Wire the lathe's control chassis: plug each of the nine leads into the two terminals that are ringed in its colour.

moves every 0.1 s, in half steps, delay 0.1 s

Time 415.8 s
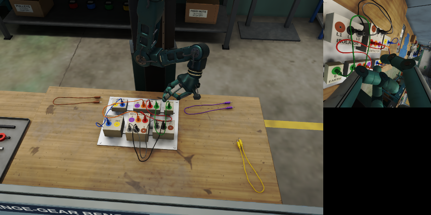C551 R505711431425561475434433534024t500529606i514508653m486508652e482688479

R498500500 B495500446
B494500437
B494500429
B494500425
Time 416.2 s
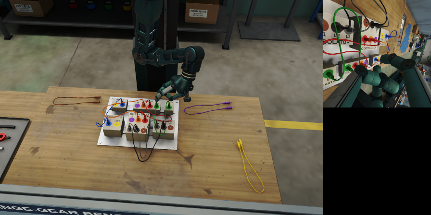C551 R496711432422561486440433544025t500529606i514508653m486508652e480688483

R500500500 B493500422
B493501422
B493500425
B494500432
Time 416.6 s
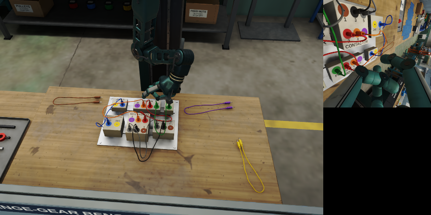C551 R482711436421561504451433556025t500529606i514508653m486508652e478688489

B494500440
B495500451
B497500464
B498500478
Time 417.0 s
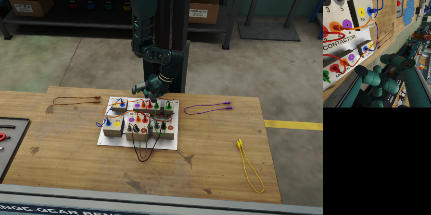C551 R472711441423561518462433564025t500529606i514508653m486508652e478688494

R502500498 B499500491
hold
hold
R498500498 B500500500
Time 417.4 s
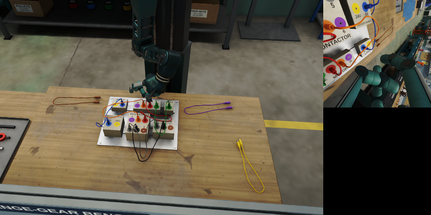C551 R471711442424561521464433565025t500529606i514508653m486508652e478688495

R483500493504496504500
R463500483511488507500
R436500468523476514500
R413500460533464520500
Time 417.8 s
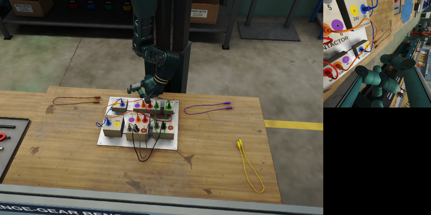C551 R467711441421558521464430561024t500529606i514508653m486508652e479688495

R401500461546456521500
R397500467556452520500
R400500479559450516500
R403500493561448510500
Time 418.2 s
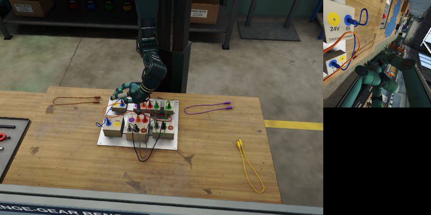C551 R447711432410541511463411526025t500529606i514508653m486508652e485689493

R406498506560446504500
R409498516558446500500
R416498528558446498500
R424498537558448496500
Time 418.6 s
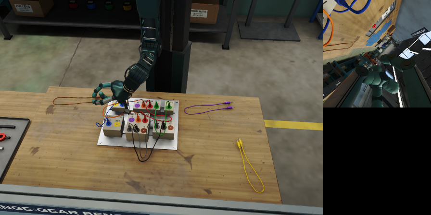C551 R427710432407536492467410473024t500529606i514508653m486508652e490689494

R435498551558448494500
R448498562560450492500
R467500568561452488500
R485504571561454484500
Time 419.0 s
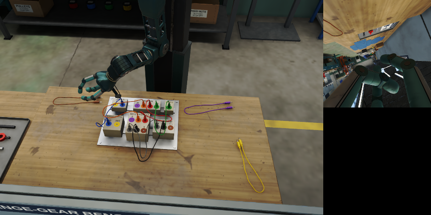C551 R413710441415547475483432429025t500529606i514508653m486508652e496688494

R501520574560460474500
R511540571560466464500
R514562561553470452500
R511578547544474443500
